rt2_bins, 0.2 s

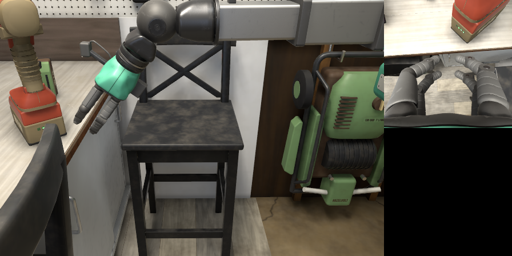R 9 872 843, 3 61 -79, 100 -5 0, 28, tips 18 -22 147, 18 22 147, -18 22 147, -18 -22 147. Camera -574 664 1137, 88 0 -48, 0 -100 0

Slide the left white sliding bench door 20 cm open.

0 128 128 111 128 128 128 198 128 128 128 128 128 128 128 128 128 128 128 128
